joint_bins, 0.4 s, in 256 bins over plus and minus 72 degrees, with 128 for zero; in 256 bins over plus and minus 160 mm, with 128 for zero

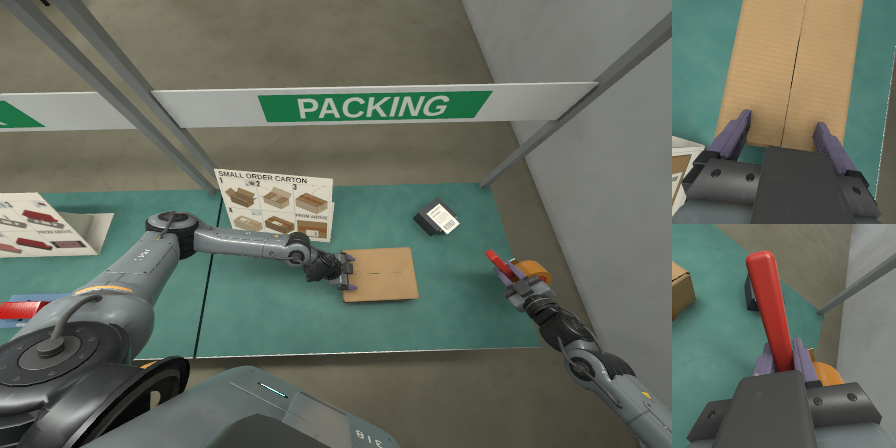R joints 53 79 -99 98 8 2 28, 519 -412 1037, 74 35 -57, 67 -45 59, 26. L joints 38 37 -87 106 -31 -36 58, 348 17 922, 21 -45 -86, -91 -42 0, 89. Torso joints 621. Base. Head 22 69. Camera 212 21 1728, 33 14 -93, 38 -93 0

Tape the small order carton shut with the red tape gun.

110 120 135 122 155 132 171 0 128 128 128 128 128 128 128 240 128 128 128 128 128 128
